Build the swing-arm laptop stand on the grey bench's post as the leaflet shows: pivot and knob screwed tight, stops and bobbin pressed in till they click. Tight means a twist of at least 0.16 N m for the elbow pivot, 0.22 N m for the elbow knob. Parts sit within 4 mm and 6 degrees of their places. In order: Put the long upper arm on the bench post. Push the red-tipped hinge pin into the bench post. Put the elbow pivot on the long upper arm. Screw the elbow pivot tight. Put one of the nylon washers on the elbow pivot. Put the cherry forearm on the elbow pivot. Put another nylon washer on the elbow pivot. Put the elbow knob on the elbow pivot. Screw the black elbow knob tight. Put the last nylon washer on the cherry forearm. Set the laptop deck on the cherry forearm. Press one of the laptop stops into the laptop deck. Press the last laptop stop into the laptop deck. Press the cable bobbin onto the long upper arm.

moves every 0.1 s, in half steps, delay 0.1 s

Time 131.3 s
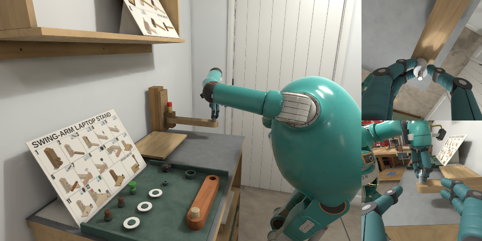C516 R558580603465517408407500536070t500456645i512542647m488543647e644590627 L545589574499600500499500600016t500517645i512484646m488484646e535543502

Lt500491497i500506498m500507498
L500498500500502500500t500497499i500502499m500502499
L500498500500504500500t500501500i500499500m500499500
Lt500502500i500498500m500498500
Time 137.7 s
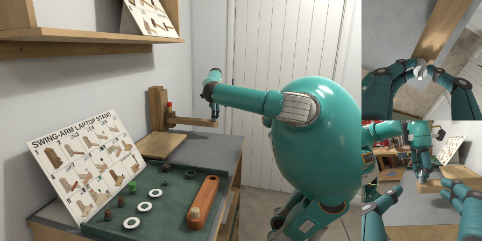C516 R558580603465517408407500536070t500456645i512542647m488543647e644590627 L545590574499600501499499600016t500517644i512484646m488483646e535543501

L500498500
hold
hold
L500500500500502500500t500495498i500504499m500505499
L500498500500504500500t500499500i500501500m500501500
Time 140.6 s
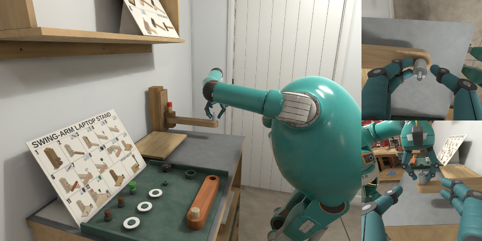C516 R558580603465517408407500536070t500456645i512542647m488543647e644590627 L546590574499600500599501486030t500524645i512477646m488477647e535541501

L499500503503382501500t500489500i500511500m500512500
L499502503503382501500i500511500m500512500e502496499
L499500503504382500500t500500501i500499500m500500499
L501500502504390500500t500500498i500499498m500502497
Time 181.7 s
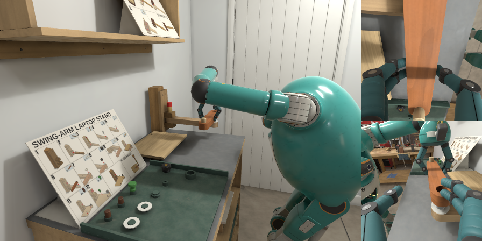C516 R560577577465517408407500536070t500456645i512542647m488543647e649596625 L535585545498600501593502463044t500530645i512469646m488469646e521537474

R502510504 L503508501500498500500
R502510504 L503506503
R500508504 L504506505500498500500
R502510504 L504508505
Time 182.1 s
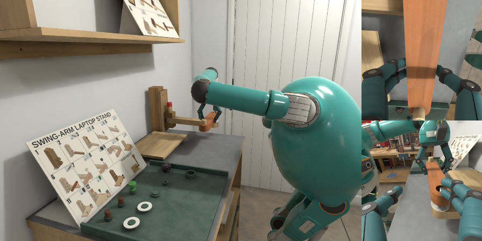C516 R560579578465517408407500536070t500456645i512542647m488543647e650597624 L536587546498600501593502464044t500530645i512469646m488469646e521537474

R502510504 L504508505500498500500
R502508504 L503508503
R502508504 L503508503500498500500
R502510504 L503508503
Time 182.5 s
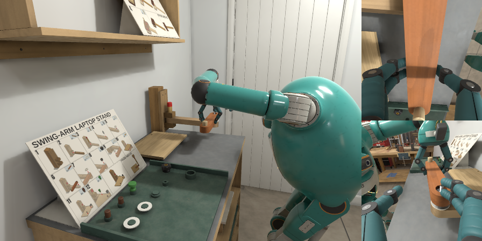C516 R560581578465517408407500536070t500456645i512542647m488543647e650597624 L536589547498600501594502465044t500530645i512469646m488469646e521537475

R501508502 L502506504
R501506502 L501506502
hold
R500502500
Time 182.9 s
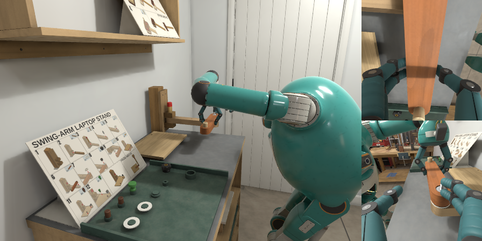C516 R560583579465517408407500536070t500456645i512542647m488543647e651598623 L536591547498600500594502466044t500530645i512469646m488469647e521539475

hold
hold
L500500500500498500500t500478493i500519495m500519495
L500500500500496500500t500492499i500507499m500507499
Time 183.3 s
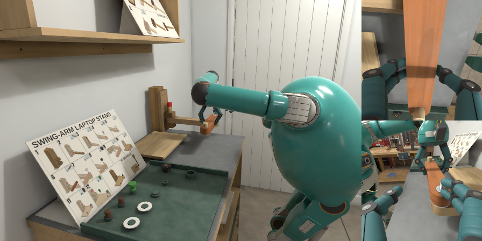C516 R560583579465517408407500536070t500456645i512542647m488543647e651598623 L536591547498600500594502466044t500530645i512469646m488469647e521539475

Lt500501500i500499500m500499500
L500498500500502500500t500502500i500498500m500498500
L500498500500500500500t500502500i500497500m500497500
Lt500503500i500496500m500496500
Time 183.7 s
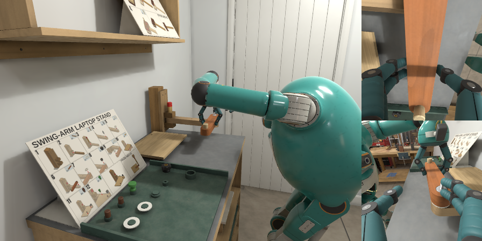C516 R560583579465517408407500536070t500456645i512542647m488543647e651598623 L537591547498600501594502467049t500533646i512467647m488467647e521539475

Lt500507500i500494500m500494500
L500500500500502500500
hold
hold
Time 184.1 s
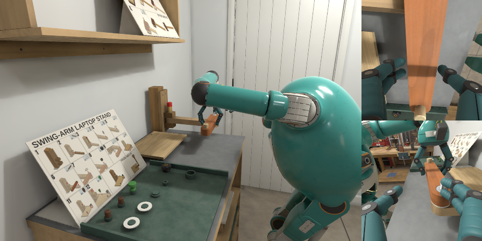C516 R560583579465517408407500536070t500456645i512542647m488543647e651598623 L537591547498600501594502467060t500539646i512462647m488462647e521539475

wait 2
R500498500 L500488500
L499472498
R500496500 L498454496
R500494500 L494446490498502501500
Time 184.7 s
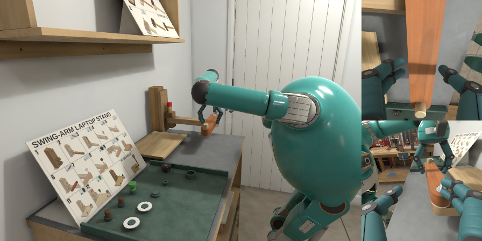C516 R560583579465517408407500536070t500456645i512542647m488543647e651598624 L536587547499600500594502467062t500540645i512461647m488461647e521536475

R500492500 L482454466498504501500
R499492503 L466470443500506500500
R499490503 L455484421500510500500
R498488505 L449492411499512498500e487496408
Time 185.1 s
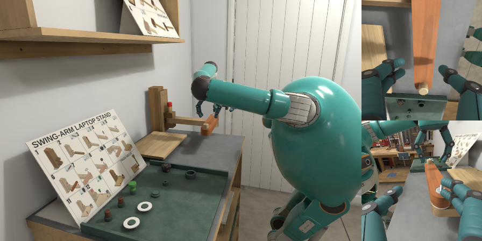C516 R560581579465517408407500536070t500456645i512542647m488543647e650597624 L533578540498600500593502464062t500540645i512461647m488461647e520533469

R500490511 L447498407499512498500
R500494515 L447500407500510500500
R499498518 L449504406498510501500
R497498520e498488505 L449508406497512499500
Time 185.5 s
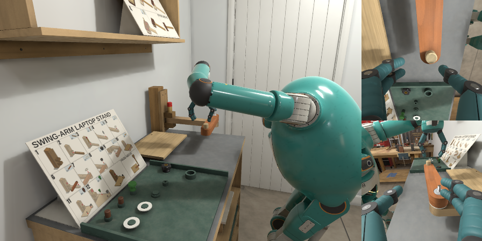C516 R560579581465517408407500536070t500456645i512542647m488543647e650596625 L522578520498600501590502456062t500540645i512461647m488461647e518533447

R496500523 L448512409499512498500
R497500525 L450518408499510498500
R497502525 L450524408497510499500
R498500527 L451524410498512501500
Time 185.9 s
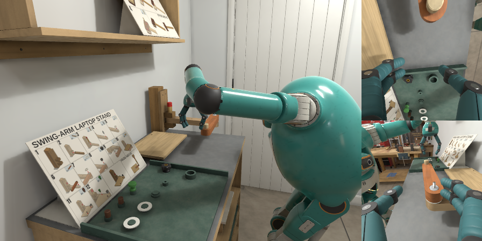C516 R559579587465517408407500536070t500456645i512542647m488543647e649594626 L509581496499600500585501448062t500540645i512461647m488461647e523536423

R498500527 L453528411500512500500
R498500527 L452530409500510500500e535498432
R495500526 L452530409498510501500e536492440
R497500525 L452530409498510501500
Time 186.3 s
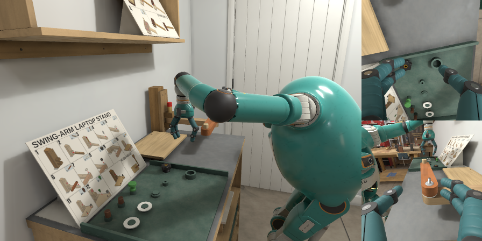C516 R559579593465517408407500536070t500456645i512542647m488543647e647592626 L499587476499600501580501441062t500540645i512461647m488461647e530536408

R496502523 L451530410500512500500
R497502520 L452530409499512498500
R497500519 L453530411499510498500
R499500518 L453530411500510500500
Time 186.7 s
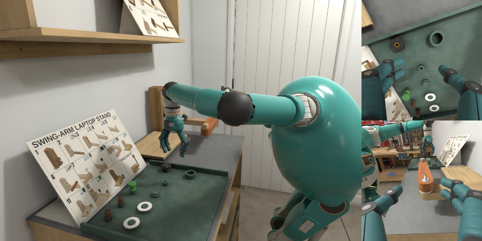C516 R558579598465517408407500536070t500456645i512542647m488543647e646591627 L489593456500600500575500434062t500540645i512461647m488461647e537536399

R498502516 L452530409498512501500
R499500513 L452530409498512501500
R498500512 L453530411500512500500
R497500510 L454530413500510500500
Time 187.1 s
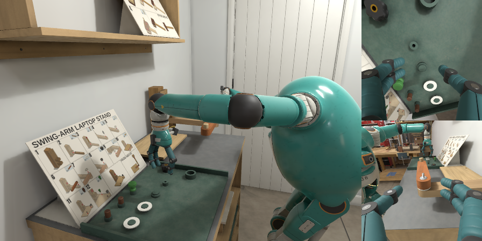C516 R558579601465517408407500536070t500456645i512542647m488543647e644590627 L478600436500600500569500428062t500540645i512461647m488461647e540537395

R499500507 L457528416498510501500
R500500506 L462526427498510501500
L473518449
R499500503 L483510468500504500500
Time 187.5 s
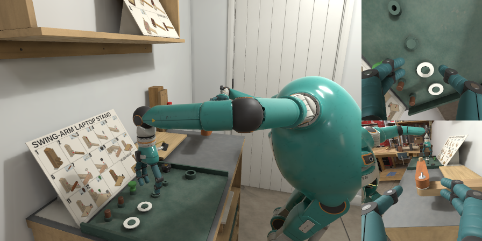C516 R558579603465517408407500536070t500456645i512542647m488543647e644590627 L470605420500600500564500423062t500540645i512461647m488461647e539539395

L492504486
hold
hold
L498510494t500497500i500503500m500503500e498496501
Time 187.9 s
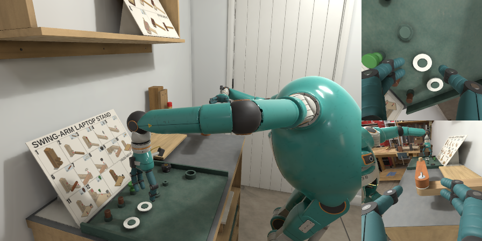C516 R557579603465517408407500536070t500456645i512542647m488543647e644590627 L468607416500600500563500422062t500540645i512461647m488461647e539540396

L494524490t500496500
L494538490t500498500
L494548490t500497500i500503500m500503500
L496540495t500499500i500501500m500501500
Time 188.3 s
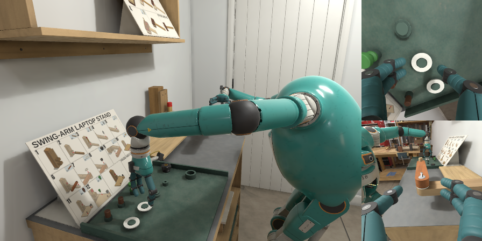C516 R557580603465517408407500536070t500456645i512542647m488543647e644590627 L467613414500600500563500422056t500537646i512464647m488464647e537543397

L499530498t500501500
L500516500t500501500
L500506500
Lm500499500
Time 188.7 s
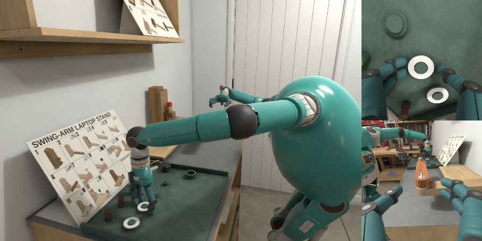C516 R558579603465517408407500536070t500456645i512542647m488543647e644589627 L466618414500600500563500422055t500537646i512465647m488465647e537544397

Lt500496500i500504500m500504500
Lt500495500i500505500m500505500
Lt500495500i500505500m500505500
Lt500495500i500505500m500505500
R500500500 Lt500495500i500505500m500505500
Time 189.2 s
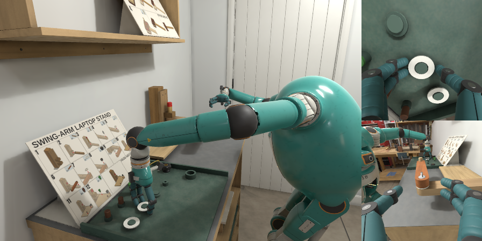C516 R557579603465517408407500536070t500456645i512542647m488543647e644589627 L466618414500600500563500422047t500532646i512468647m488468647e537544397

Lt500498500i500502500m500502500
Lt500495499i500504499m500504499
Lt500492498i500507499m500506499
Lt500491498
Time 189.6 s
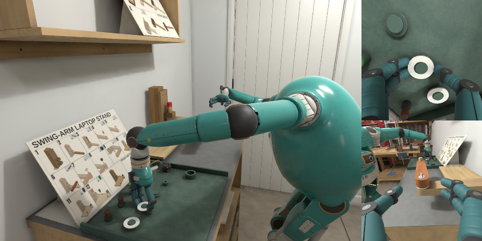C516 R557579603465517408407500536070t500456645i512542647m488543647e644589627 L466618414500600500563500422043t500530646i512470647m488470647e537544397

Lt500491498i500508499m500507499
hold
Li500509498
hold
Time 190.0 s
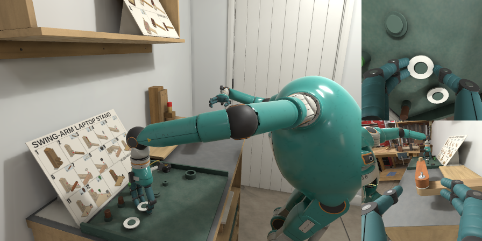C516 R557579603465517408407500536070t500456645i512542647m488543647e644589627 L466618414500600500563500422041t500529645i512471647m488472647e537544397

L500498500
L500488500
L501474502
L505462513
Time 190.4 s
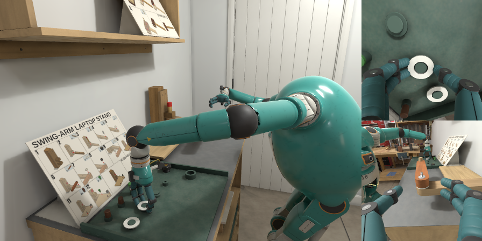C516 R557579603465517408407500536070t500456645i512542647m488543647e644590627 L467616414500600500563500422040t500529645i512471647m488472647e537543397

L514456529501498502500
L528458553501496502500
L539462575500494500500
L543462586500492500500
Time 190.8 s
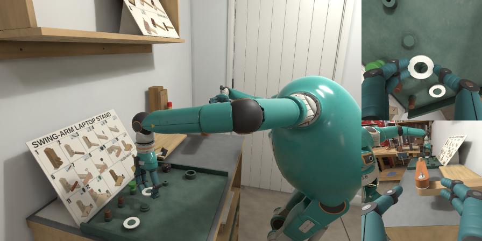C516 R558579603465517408407500536070t500456645i512542647m488543647e644589627 L472607425499600500565501424040t500529645i512471647m488472647e540539395

L547462589500492500500
L548462591500494500500
Re501500502 L547464589500494500500e489490515
L545464590502494499500
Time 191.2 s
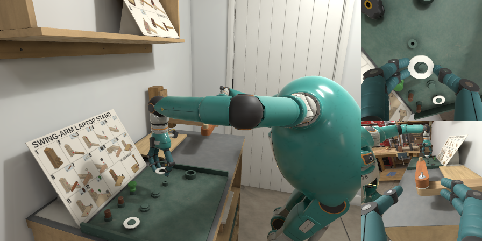C516 R557579603465517408407500536070t500456645i512542647m488543647e644589627 L483599445498600499569501427040t500529645i512471647m488472647e539536397

L545462590502494499500
L548462591500494500500
L548464591500492500500
L547464589502492499500
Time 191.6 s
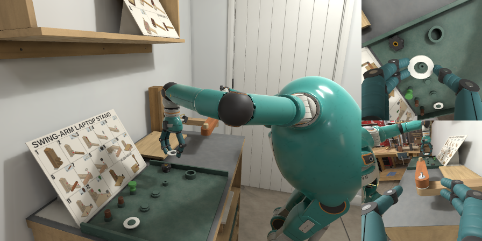C516 R557579603465517408407500536070t500456645i512542647m488543647e644589627 L491591462498600499572501430040t500529645i512471646m488472647e535536401

L546462592502494499500e466498550
L548466591500494500500e466492559
L548470593500494500500
L546470593502492499500
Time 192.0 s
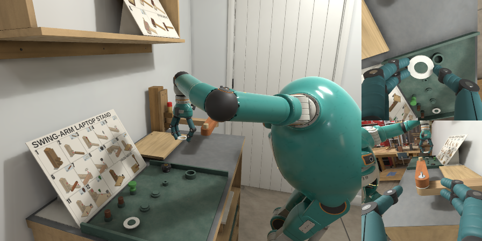C516 R557579603465517408407499536070t500456645i512542647m488543647e644590627 L503583485498600500576501435040t500529645i512471646m488472647e526536416

L548476593502492499500
L549480594500494500500
L550484596500494500500
L550488596502494499500e484490593
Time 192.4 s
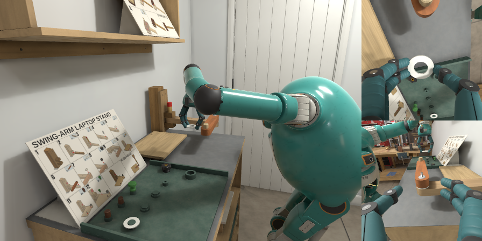C516 R557579603465517408407500536070t500456645i512542647m488543647e644590627 L512579503499600500579501438040t500529645i512471646m488472647e521535429

L549492594502494499500e491486590
L547496595502494499500e495492595
L548500597502492499500
L549502594501492502500
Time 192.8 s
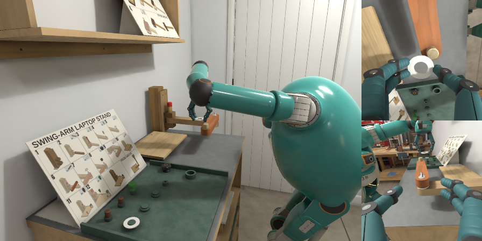C516 R557580603465517408407500536070t500456645i512542647m488543647e644590627 L524577527499600500582501443040t500529645i512471646m488472647e518533455

L549502594501494502500
L549504594503494501500
L547504595502494499500
L547504595500494500500
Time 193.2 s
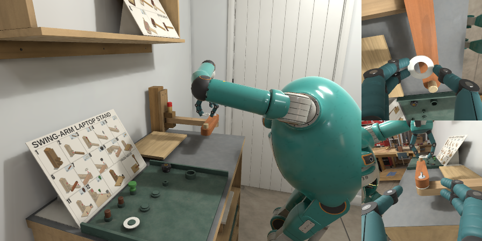C516 R557579603465517408407500536070t500456645i512542647m488543647e644590627 L534578548499600500585501447040t500529645i512471646m488472647e523533477

L549504594501494502500e545490594
L548504593503494501500
L543504584503494501500
L532514563
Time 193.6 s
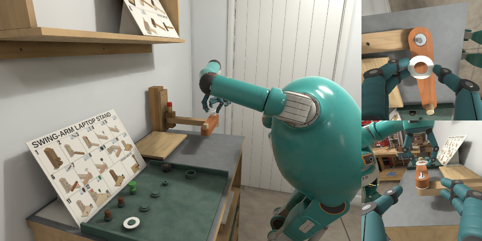C516 R558579603465517408407500536070t500456645i512542647m488543647e644590627 L544579569498600500587501452040t500529645i512471646m488472647e533532497

L521520541500498500500
L510526520
L503524507
L500514500503500501500
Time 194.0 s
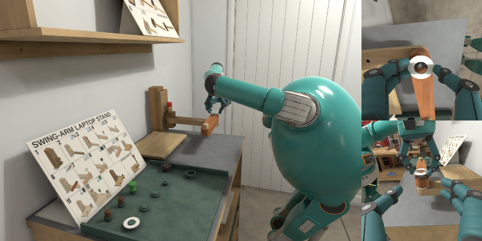C516 R557579603465517408407500536070t500456645i512542647m488543647e644590627 L547584575498600500588501452040t500529645i512471646m488472647e537535503

hold
hold
hold
L498502501
L496504502501500497500
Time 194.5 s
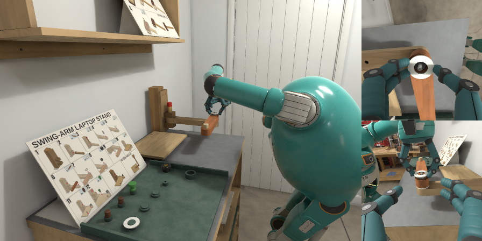C516 R557579603465517408407500536070t500456645i512542647m488543647e644590627 L547584575498600501588502452040t500529645i512471646m488472647e536535502

L496504502
L497504499
L500506500
L500506500
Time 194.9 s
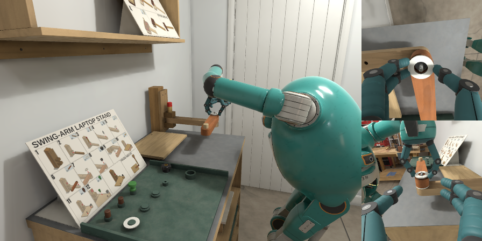C516 R557579603465517408407500536070t500456645i512542647m488543647e644590627 L546585575499600501588501452040t500529645i512471646m488472647e536536502

L500504500
hold
hold
L500500500499498498500t500496499i500504499m500503499
L500500500499496498500t500499500i500501500m500501500
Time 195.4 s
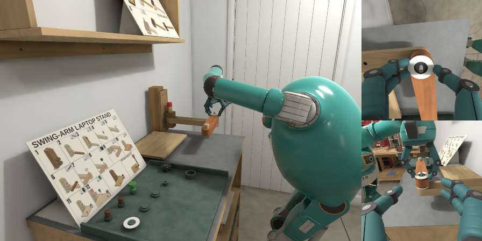C516 R557579603465517408407500536070t500456645i512542647m488543647e644590627 L546586575500600501588501453041t500529645i512471647m488472647e536536502

L500502500500498500500t500501500i500498500m500498500
L500500500500502500500t500503500i500497500m500497500
Lt500504500i500496500m500496500
Lt500508500i500493500m500493500
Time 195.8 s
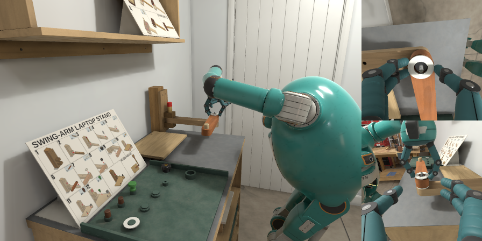C516 R557579603465517408407500536070t500456645i512542647m488543647e644590627 L546586575500600501588501453046t500531646i512468647m488469647e536537502

Li500495500
hold
L500498500
L500488500
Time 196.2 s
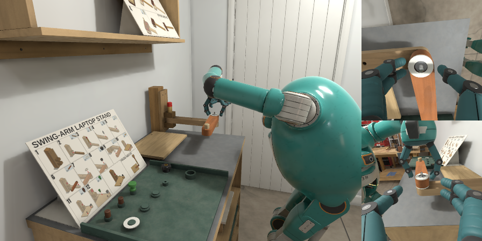C516 R557579603465517408407500536070t500456645i512542647m488543647e644590627 L546586575500600501588500453058t500538646i512463647m488463647e536537502

L499474498
L494460491
L488454477e492470480
L475470448500498500500e470478452
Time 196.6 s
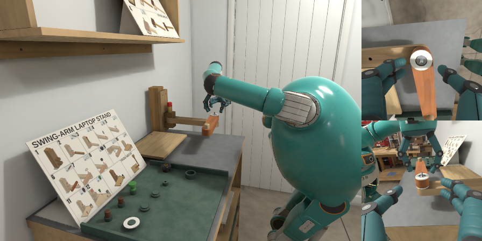C516 R557579603465517408407500536070t500456645i512542647m488543647e644590627 L545578572500600501588501453058t500538646i512463647m488463647e535532500

L462490423500496500500
L452502407500496500500
L450500404500496500500
L453500405499496498500
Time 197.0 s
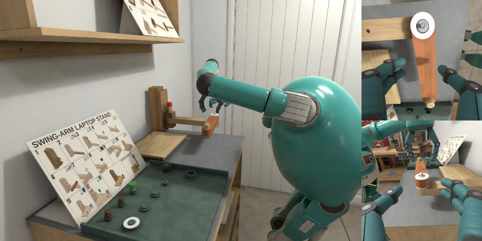C516 R557579603465517408407500536070t500456645i512542647m488543647e644590627 L536577553499600502590501456058t500538646i512463647m488463647e524532481

L453500405497496499500e469500407
L450504404497496499500
L449506406500494500500
L445510408500494500500
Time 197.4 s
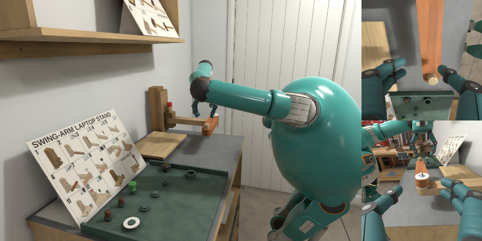C516 R557579603465517408407500536070t500456645i512542647m488543647e644590627 L525578532499600501591501459058t500538646i512463647m488463647e518533459

L444514410497496499500
L441520414497496499500
L438524417498496501500e506508418
L437530420500496500500e510508423
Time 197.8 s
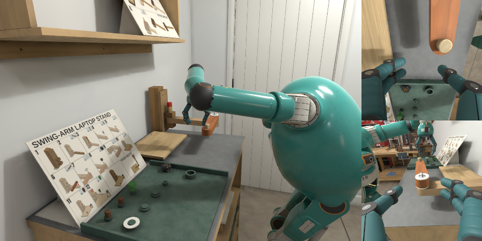C516 R557579603465517408407500536070t500456645i512542647m488543647e644590627 L513582513499600501592501462058t500538646i512463647m488463647e518536440

L436534422499496498500e511512431
L431542426497496499500e511516442
L429542432498496501500
L430544433501494502500
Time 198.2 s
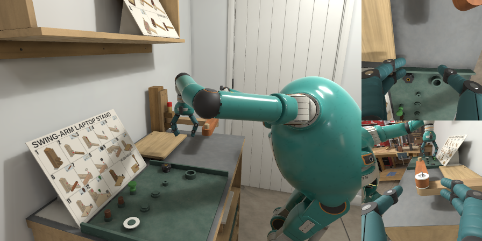C516 R557579603465517408407500536070t500456645i512542647m488543647e644590627 L500589498500600500593500464058t500538646i512463647m488463647e520539429

L431550437500494500500
L434546443
L441542451500498500500
L460530465
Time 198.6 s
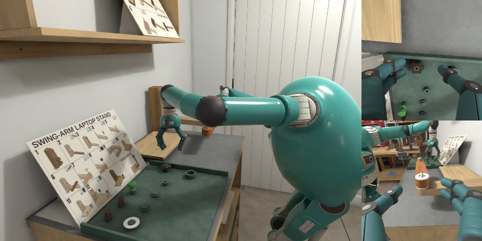C516 R557579603465517408407500536070t500456645i512542647m488543647e644590627 L486599484500600500594500467058t500538646i512463647m488463647e522543421

L476518477498498501500
L489508489
hold
hold
